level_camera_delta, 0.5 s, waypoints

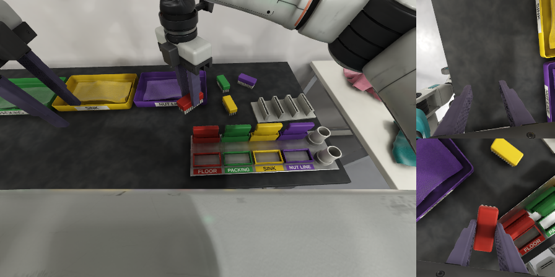R -52 311 321, 0 100 0, 70 0 -71, 33. L -311 243 210, 0 100 0, -1 0 100, 50. Base. Head 0 60. Camera 464, 0 87 50, 100 0 0

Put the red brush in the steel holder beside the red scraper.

R539491388500570500492 L500500500 B500500500
